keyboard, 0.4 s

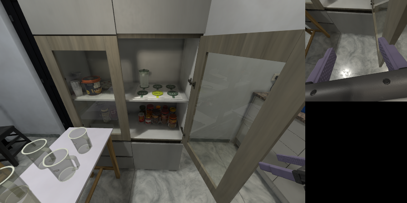R 366 320 204, -25 64 73, 95 0 32, 74. Base. Head 14 29. Camera 1472, 0 48 88, 100 0 0

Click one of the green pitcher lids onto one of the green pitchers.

B -39 -33 9.4
